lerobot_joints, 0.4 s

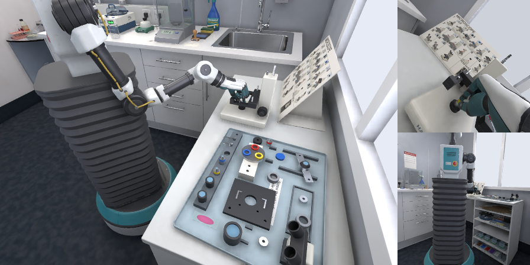R joints 12 2 95 -29 -56 30, 547 -320 892, 29 -23 -93, 84 -40 36, 0, tips 13 40 125, 16 56 127, 6 43 74, -10 40 66, -22 39 60. Torso joints 374. Base. Camera 53 -960 1382, 31 70 -65, 91 -42 -3
{"j1.pos": 12.5, "j2.pos": 2.2, "j3.pos": 95.4, "j4.pos": -28.6, "j5.pos": -56.3, "j6.pos": 30.0, "grip.pos": 0, "thumb_x.pos": 13.3, "thumb_y.pos": 40.4, "thumb_z.pos": 124.7, "index_x.pos": 15.9, "index_y.pos": 55.6, "index_z.pos": 126.7, "middle_x.pos": 6.1, "middle_y.pos": 43.3, "middle_z.pos": 74.1, "ring_x.pos": -10.0, "ring_y.pos": 40.4, "ring_z.pos": 65.9, "little_x.pos": -21.5, "little_y.pos": 38.8, "little_z.pos": 59.8, "t1.pos": 373.8, "forward.pos": 0.0, "left.pos": 0.0, "turn_left.pos": 0.0}

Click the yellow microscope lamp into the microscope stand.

{"j1.pos": 12.7, "j2.pos": 2.5, "j3.pos": 93.8, "j4.pos": -27.9, "j5.pos": -56.4, "j6.pos": 30.1, "grip.pos": 0, "thumb_x.pos": 15.8, "thumb_y.pos": 45.6, "thumb_z.pos": 121.6, "index_x.pos": 18.1, "index_y.pos": 43.2, "index_z.pos": 122.3, "middle_x.pos": 6.1, "middle_y.pos": 43.3, "middle_z.pos": 71.7, "ring_x.pos": -10.0, "ring_y.pos": 40.4, "ring_z.pos": 64.4, "little_x.pos": -20.5, "little_y.pos": 39.8, "little_z.pos": 57.6, "t1.pos": 373.0, "forward.pos": 0.2, "left.pos": 0.0, "turn_left.pos": 0.0}
